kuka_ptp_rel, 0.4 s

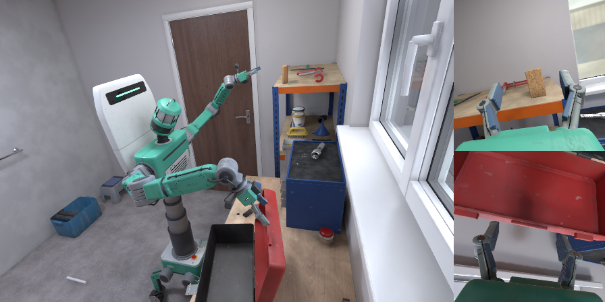R joints 120 44 71 57 -74 -69 0, 719 -455 351, 55 11 -83, -20 98 0, 96. L joints 134 74 94 102 -131 -38 -134, 530 502 713, 94 -1 34, 0 -100 -2, 95. Torso joints 345. Base. Camera 858 -1151 950, -31 85 -43, 95 29 -11

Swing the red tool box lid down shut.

R: PTP_REL {A1 -0.72, A2 0.61, A3 -0.71, A4 1.36, A5 -0.17, A6 1.60, A7 0.57}
